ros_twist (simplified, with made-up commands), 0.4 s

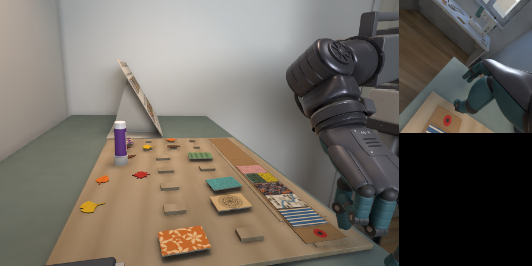R 586 219 914, -1 4 -100, 11 99 3, 55, tips 15 12 122, 24 83 123, 6 82 123, -9 31 78, -18 32 70. Base. Camera 880 364 1100, -37 -89 -26, -93 36 5

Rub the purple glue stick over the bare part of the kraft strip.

twist: {linear: {x: 0.020, y: -0.028, z: 0.008}, angular: {x: 0.00, y: 0.00, z: -0.11}}
gripper: {position: 0.055}
thumb: {thumb_x: 0.000, thumb_y: 0.000, thumb_z: 0.000}
index: {index_x: 0.000, index_y: 0.000, index_z: 0.000}
middle: {middle_x: 0.000, middle_y: 0.000, middle_z: 0.000}
ring: {ring_x: 0.000, ring_y: 0.000, ring_z: 0.000}
little: {little_x: 0.000, little_y: 0.000, little_z: 0.000}
cmd_vel: {linear: {x: 0.000, y: 0.000}, angular: {z: 0.000}}
